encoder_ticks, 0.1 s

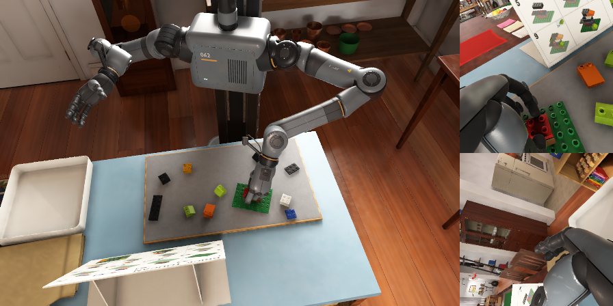R joints -18 60 47 141 -133 57 -31, 490 -326 359, 88 44 15, 47 -78 -42, 96, tips 17 -13 122, 29 106 123, 6 107 125, -18 107 121. L joints 47 85 -68 137 36 -51 96, 506 161 44, 0 -30 -95, -99 -11 4, 14, tips 18 -24 108, 26 -66 109, 6 -45 67, -13 -41 59. Torso joints 560. Base. Camera 1065 242 1029, -58 -15 -80, -21 98 -3
1849,2727,2579,3654,534,2700,1698,96,17,-13,122,29,106,123,6,107,125,-18,107,121,2578,3018,1269,3604,2457,1471,3137,14,18,-24,108,26,-66,109,6,-45,67,-13,-41,59,560,0,0,2048

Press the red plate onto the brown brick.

1849,2727,2579,3654,534,2700,1698,96,17,-13,122,29,106,124,6,107,125,-18,107,121,2578,3016,1268,3601,2456,1471,3137,11,18,-26,107,26,-62,108,6,-45,67,-13,-41,60,560,0,0,2048
